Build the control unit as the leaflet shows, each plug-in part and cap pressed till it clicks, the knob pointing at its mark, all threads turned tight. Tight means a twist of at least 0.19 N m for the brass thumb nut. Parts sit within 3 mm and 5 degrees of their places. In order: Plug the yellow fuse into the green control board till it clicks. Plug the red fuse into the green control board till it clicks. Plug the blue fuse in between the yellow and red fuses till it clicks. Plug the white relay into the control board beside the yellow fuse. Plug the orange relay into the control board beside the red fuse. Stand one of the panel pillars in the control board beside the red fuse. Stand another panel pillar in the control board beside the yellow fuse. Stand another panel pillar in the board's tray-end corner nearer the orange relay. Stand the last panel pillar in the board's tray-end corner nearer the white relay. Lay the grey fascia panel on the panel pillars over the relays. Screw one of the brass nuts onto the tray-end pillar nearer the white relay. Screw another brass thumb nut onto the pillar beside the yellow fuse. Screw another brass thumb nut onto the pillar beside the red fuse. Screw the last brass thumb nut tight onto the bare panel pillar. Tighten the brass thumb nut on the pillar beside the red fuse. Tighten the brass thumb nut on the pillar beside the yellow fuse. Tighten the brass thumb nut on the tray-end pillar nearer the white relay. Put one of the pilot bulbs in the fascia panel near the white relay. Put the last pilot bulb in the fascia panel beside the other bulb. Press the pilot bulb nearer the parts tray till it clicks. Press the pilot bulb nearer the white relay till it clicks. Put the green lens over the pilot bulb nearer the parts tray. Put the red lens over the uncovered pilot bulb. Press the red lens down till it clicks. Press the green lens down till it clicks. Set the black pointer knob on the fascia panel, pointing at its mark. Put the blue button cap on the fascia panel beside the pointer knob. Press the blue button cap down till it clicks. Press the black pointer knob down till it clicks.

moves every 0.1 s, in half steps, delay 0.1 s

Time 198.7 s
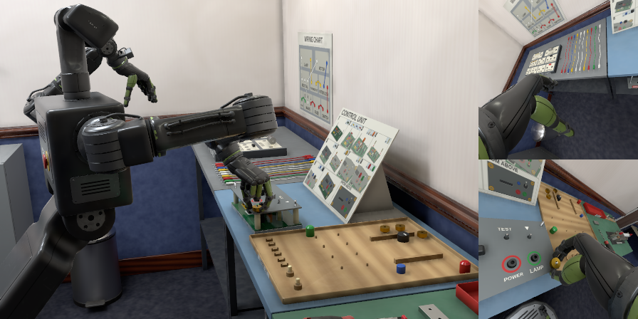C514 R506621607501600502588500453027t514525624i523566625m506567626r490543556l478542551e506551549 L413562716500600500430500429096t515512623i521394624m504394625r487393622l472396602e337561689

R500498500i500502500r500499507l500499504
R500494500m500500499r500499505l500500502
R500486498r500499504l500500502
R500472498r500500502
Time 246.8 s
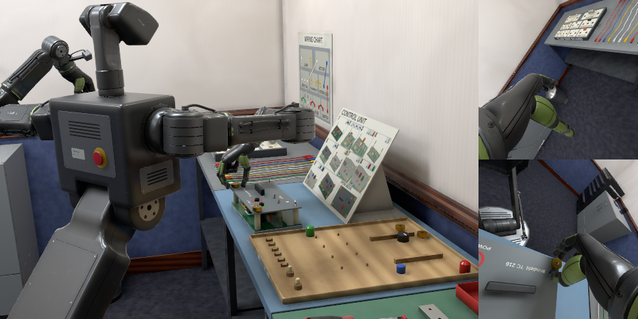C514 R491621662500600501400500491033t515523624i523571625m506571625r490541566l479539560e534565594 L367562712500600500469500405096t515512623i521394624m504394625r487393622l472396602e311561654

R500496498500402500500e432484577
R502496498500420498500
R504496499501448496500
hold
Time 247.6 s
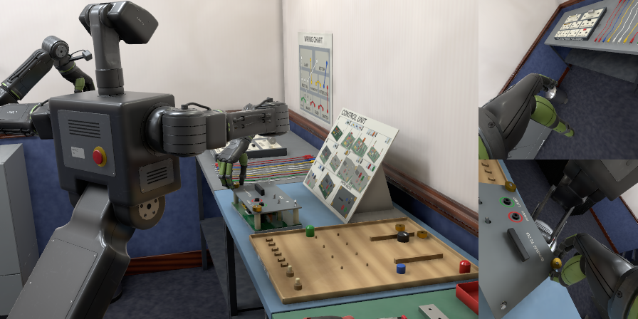C514 R491621662500600501430501429032t515523624i523571625m506571625r490541566l479539560e519563610 L367562712500600500469500405096t515512623i521394624m504394625r487393622l472396602e311560653

Rt500504500i500497500m500496500r500499500
Rt500499500i500496500m500495500
Rt500498500i500496500m500496500
Rt500498500i500496500m500495500
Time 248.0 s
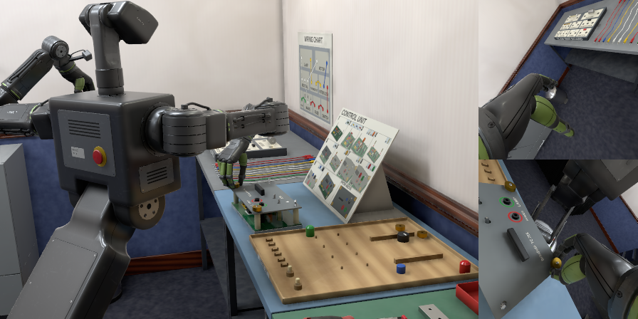C514 R491621662501600501430501429022t515527624i524564625m507564625r490540566l479539560e519563610 L367562712500600500469500405096t515512623i521394624m504394625r487393622l472396602e311560653

Rt500503500i500500499m500498499
Rt501509498i500498499m500496498r500501498l500501498
Rt501514497i499496499m499494497r500500497l501500497
Rt500508498i499497500m499496498r500500497l501501497
R501498496500514500500t500508498i499497499m499494498r500500497l501501497
R499498496500540500500t500509498i500496499r500500497
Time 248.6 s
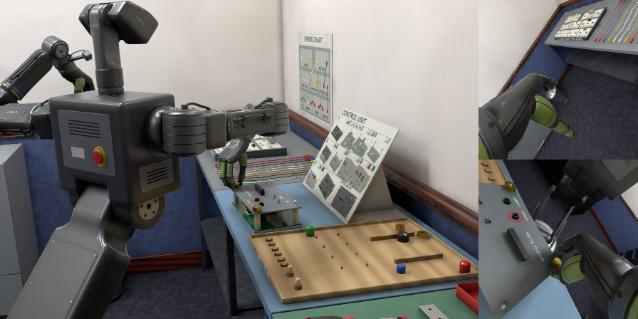C514 R491621662501600501430501429018t515530624i523562625m506563625r490540564l479539557e519563610 L367562712500600499469500405096t515512623i521394624m504394625r487393622l472396602e311560653

R499498496502566500500r500500497l500500498e547500455
R499500496502586500500t501511497i500496499m500493497r500500497l500500498
R499500496502598500500m500493498l500500498e564496425
R498500498500602500500t502513497i499495499r500501497l500501498
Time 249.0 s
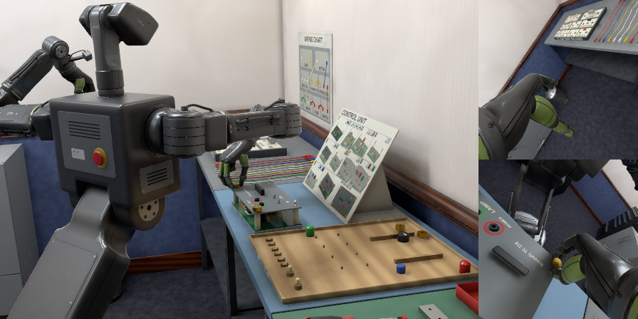C514 R491621662501600501406501466018t514529624i524561625m506563625r490540560l479540554e528564602 L367562712500600499469499405096t515512623i521394624m504394625r487393622l472396602e311561654

R500500498500602500500t502515496m500492497l500501498e550482423
R501500496502602500500t502516495i499494498m500491496
R501502496502592500500r499501499l500501499e529458444
R501502496502578500500e513442470
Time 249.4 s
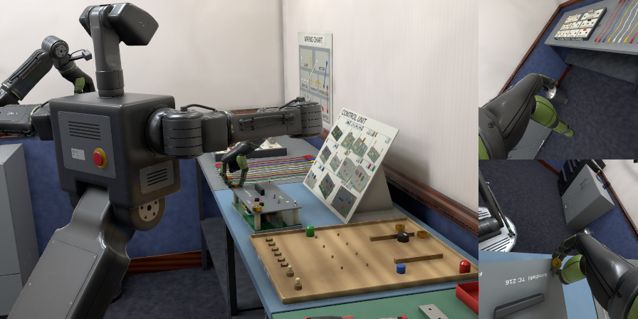C514 R491621662501600501408501540017t514530624i524561625m506563625r490541557l478541552e539560586 L367562712500600500469500405096t515512623i521394624m504394625r487393622l472396602e311561654

R500502498500568500500m499490496r500501499
R502500498500562500500
R502500498500554498500e485430508
R502500498500550498500t503515495r500502499e477428517
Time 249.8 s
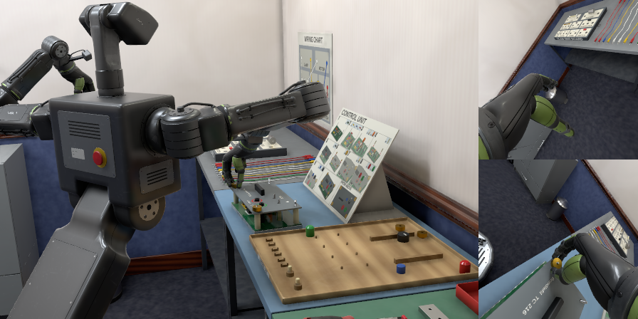C514 R490621662500600501441499581017t514530624i524561624m506563625r490542556l478542551e540547581 L367562712500600500469500405096t515512623i521394624m504394625r487393622l472396602e311560654

R505500497500548500500t503513497i499495499m500491497
R503500496500552500500t503515496i499494499
R503500496500562500500i498493498m500490496
R502500498502572500500
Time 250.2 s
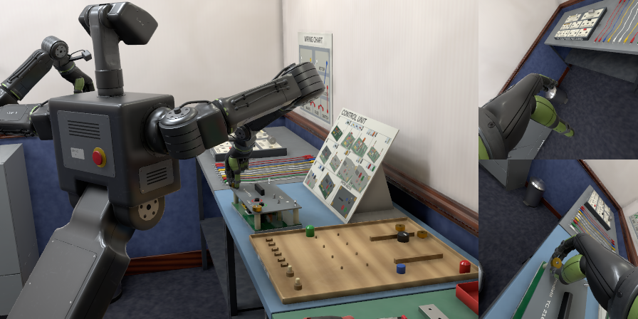C514 R490621662500600501473499596017t515531624i524562625m506563626r490543556l478542551e537538583 L366562712500600499469500405096t515512623i521394624m504394625r487393622l472396602e311560654

R502500498502582500500e489528533
R502500498500594500500
R502498498500600500500e459516571
R502498498500602498500
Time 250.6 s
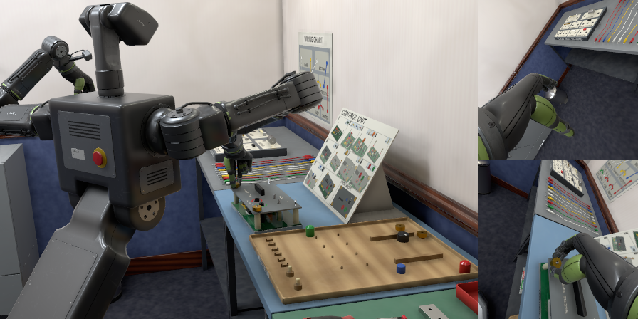C514 R490621662499600501531499595017t516530624i523562625m507563625r490543556l478542551e535544589 L367562712500600500469500405096t515512623i521394624m504394625r487393622l472396602e311561654

R502498498500602498500t500512497i499493498m499491497e444516576
R502498498500602500500t499510497i500495498m499493497
R502496498500592500500e449520557
R503496496500576498500t501511497
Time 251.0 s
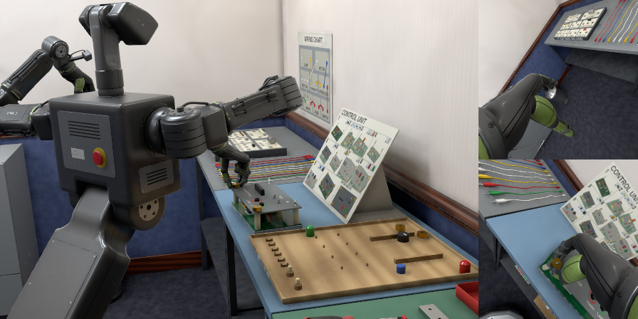C514 R490621663499600501588500548017t515530624i523561625m506563625r490543556l478542551e525548604 L367562712500600499469500405096t515512623i521394624m504394625r487393622l472396602e311560654

R501496496500552498500
hold
Rt503513497m500492497
Rt503514496i498495499m500491497
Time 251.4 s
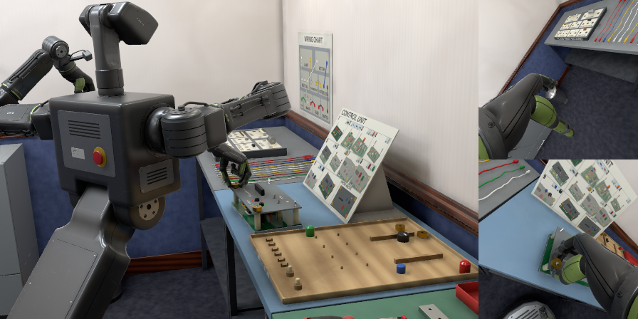C514 R490621663500600501600500510018t514529624i524561624m506563625r490543556l478542551e519551610 L367562712500600499469499405096t515512623i521394624m504394625r487393622l472396602e311560654

R501496496500500500500t504516495i498494498m500490496
Rt502508498i499497499m499495498
Rt499500500i501500500m499500500
Rt499497500i501502500m499502500
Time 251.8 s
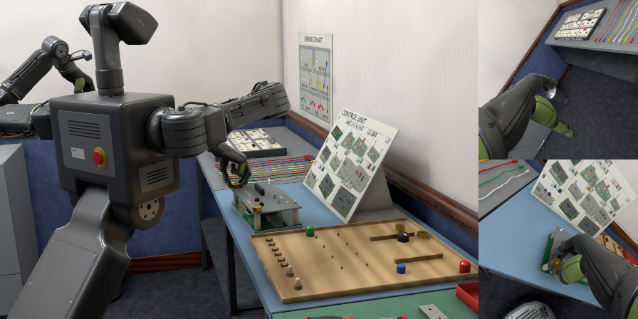C514 R490621663500600501600500509018t514530624i523561625m507563626r490543556l478542551e519551610 L367562712500600500469500405096t515512623i521394624m504394625r487393622l472396602e311560654

Rt500496500i500504500m500504500
Rt500493500i500508500m500508499r500499502l500499501
Rt501495500i499508500r500496504l501498505
Rm500504499r500499505l500499503
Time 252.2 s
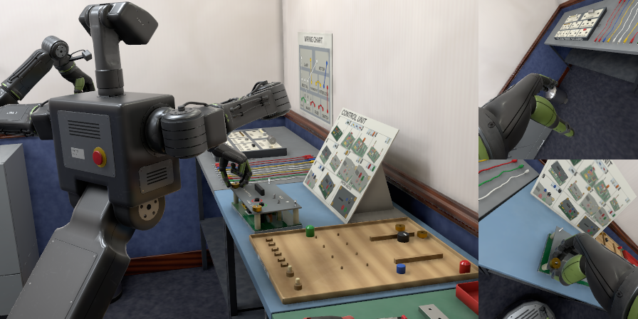C514 R490621662500600501600500509027t514525624i524565625m506568626r490543556l478542551e519551610 L367562712500600500469500405096t515512623i521394624m504394625r487393622l472396602e311560654

Rm500501500r500499503l501498504
R501496492r499501504l501498503
R504492484
R506482477r500501503l500500502
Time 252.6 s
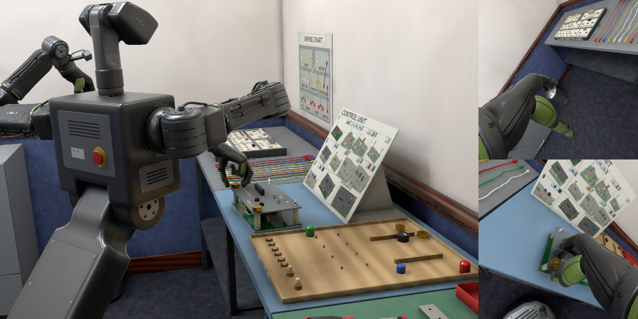C514 R490621662500600501600500510035t514522624i523571625m506572625r490541561l479539556e519551610 L367562712500600499469500405096t515512623i521394624m504394625r487393622l472396602e311560654

R506470475r500500502
R503456480l500500501
R501440490r500499501l500500501e501458490
R501428496r500499501e492428489
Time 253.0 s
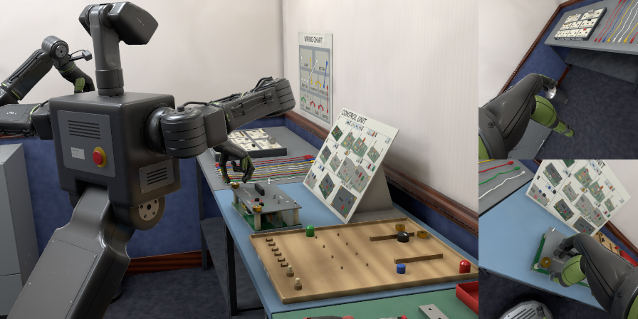C514 R491615658500600501600500510035t514522624i523571625m506572625r490541564l479539558e522548607 L367562712500600500469500405096t515512623i521394624m504394625r487393622l472396602e311560654

R503424496e492430485
R510426485500494500500r500499501e506446473
R525430471500488500500e519440452
R541442456500480500500t500499500i500502500m500501500e533440430
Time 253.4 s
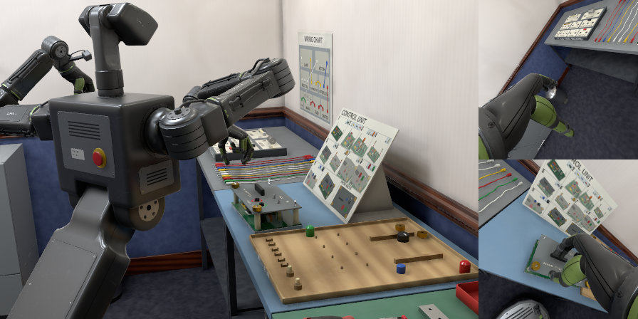C514 R492600657500600501599500512035t515522624i523571625m506572625r490540565l478539559e522534603 L366562712500600499469499405096t515512623i521394624m504394625r487393622l472396602e311561654

R554458439500472502500e548462408
R564476427500468502500e563486388
R569488421498464502500
R571494420498462500500
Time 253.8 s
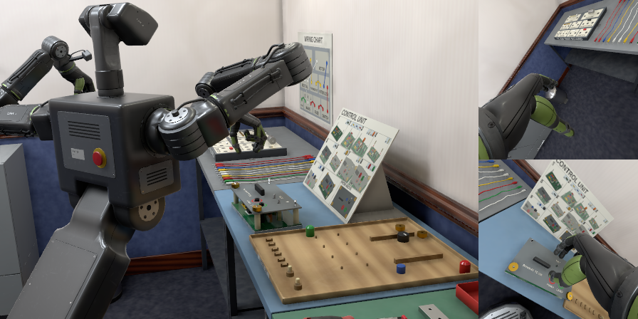C514 R503590645500600502595500530037t514521624i523573625m506573625r490540566l478539559e532526583 L367562712500600499469500405096t515512623i521394624m504394625r487393622l472396602e311561654

R573498420500462500500
R575500420500464500500
R578502423498464502500e517552337
R583500430498466502500e500558342
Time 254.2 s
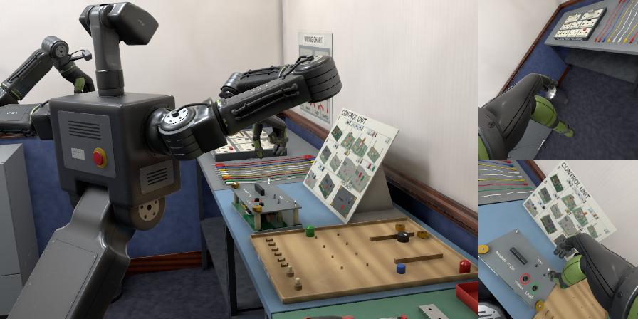C514 R518590628500600501583499556037t514521624i523573625m506573625r490540566l478539559e543533551 L367562712500600500469500405096t515512623i521394624m504394625r487393622l472396602e311560654

R589500435500466500500e483566356
R594500441500468500500
R597500446498472500500
R600500454498474500500
